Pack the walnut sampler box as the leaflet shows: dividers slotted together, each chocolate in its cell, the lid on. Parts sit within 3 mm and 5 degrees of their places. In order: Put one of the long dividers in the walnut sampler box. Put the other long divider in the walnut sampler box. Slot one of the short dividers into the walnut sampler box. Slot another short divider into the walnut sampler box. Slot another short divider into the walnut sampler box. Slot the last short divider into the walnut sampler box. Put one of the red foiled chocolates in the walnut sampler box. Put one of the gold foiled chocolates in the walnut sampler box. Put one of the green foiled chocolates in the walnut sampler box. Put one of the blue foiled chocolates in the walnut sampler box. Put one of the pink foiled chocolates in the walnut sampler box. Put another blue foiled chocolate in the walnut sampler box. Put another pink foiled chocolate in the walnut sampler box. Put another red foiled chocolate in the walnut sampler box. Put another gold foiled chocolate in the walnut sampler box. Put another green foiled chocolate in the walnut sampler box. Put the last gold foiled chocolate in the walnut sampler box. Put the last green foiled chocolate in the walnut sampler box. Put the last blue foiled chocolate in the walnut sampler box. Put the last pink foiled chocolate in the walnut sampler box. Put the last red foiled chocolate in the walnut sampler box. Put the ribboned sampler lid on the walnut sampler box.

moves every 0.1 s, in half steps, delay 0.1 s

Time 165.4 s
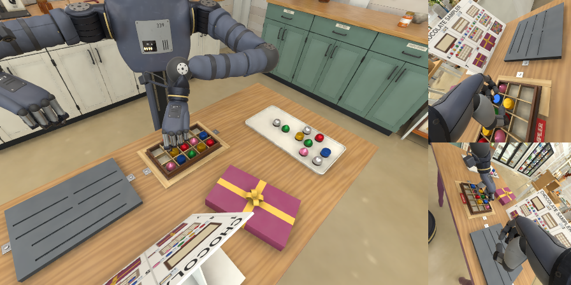C546 R408581344500600500598500481000t517535607i518558608m507543574r490540566l479539560e330559396 L474614363499600500506500600019t517477606i517429608m506457574r490460566l479461559e548569425

Lt513493503i499492503m499500506r500500502
Lt535477501i500469509m498490531r499500517l500502505
Lt547457490i502443499m497447551r496474548l496494528
Lt536444475i506444489m498403529r491422546l488460544
Lt508442466i508462481m500403494r493402515l476426525
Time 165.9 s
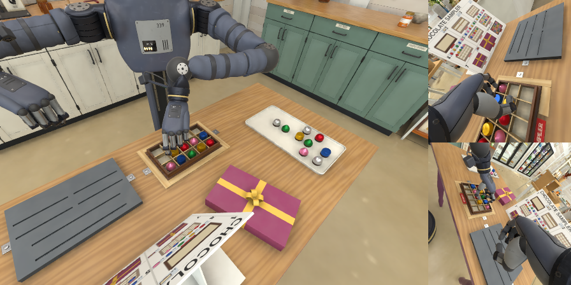C546 R408581344500600500598500481000t517535607i518558608m507543574r490540566l479539560e330559396 L474614363499600500506500600021t552457608i516396617m504445609r489459588l482461569e548569425

Lt492459473i508486490r496424484l482428499
Li505494494m501488492r501476488l496456484
Lt494495498i499508509m500508506r501497497l500486489
Lt497513510i492537525m499545520r501521512l502504503
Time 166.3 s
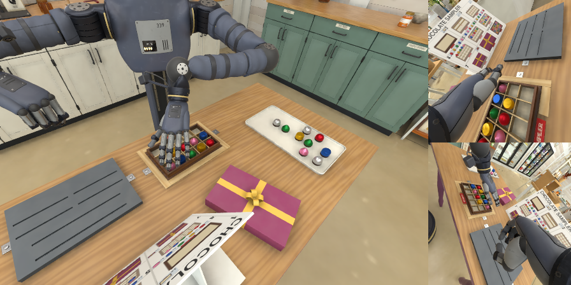C546 R408581344500600500598500481000t517535607i518558608m507543574r490540566l479539560e330559396 L474614363499600500506500600029t561399574i526359599m504350605r482361604l458384592e548569425

Lt489529515i490570528m500587501r504569509l507540515
Lt477542510i495575516m502590464r506592475l516573496
Lt468544497i500556501m503556454r506570450l516568467
Lt476529493i501529496m502517466r503527454l505538460
